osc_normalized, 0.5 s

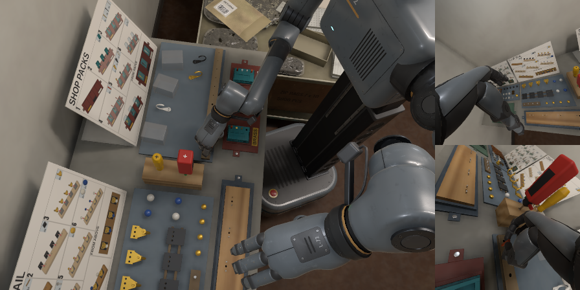R 459 -15 41, 1 1 -100, 88 48 1, 0, tips 17 36 107, 25 53 109, 6 44 67, -13 41 60. L 502 348 557, 0 0 -100, -100 0 0, 96, tips 17 13 122, 29 -106 123, 6 -107 125, -18 -107 121. Base. Camera 628 347 1097, -17 -32 -93, -94 34 6

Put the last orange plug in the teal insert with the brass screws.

[-0.680, -0.130, 0.070, 0.038, -0.070, 0.000, 1.00, 0.000, 0.000, 0.000, 0.000, 0.000, 0.000, 0.000, 0.000, 0.000, 0.000, 0.000, 0.000, 0.000, 0.000, 0.000, 0.000, 0.000, 0.000, -1.00, 0.000, 0.000, 0.000, 0.000, 0.000, 0.000, 0.000, 0.000, 0.000, 0.000, 0.000, 0.000, 0.000, 0.000, 0.000]
